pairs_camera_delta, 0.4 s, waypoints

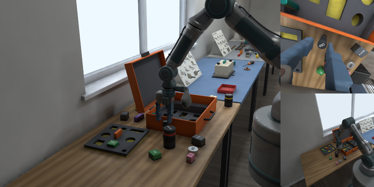R 140 136 1414, 3 95 32, 88 13 -46, 41. Base. Camera 685, -3 -95 -32

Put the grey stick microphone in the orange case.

position x=+0 y=+25 z=+8 rotation rx=+0.2 ry=-0.3 rz=-0.2
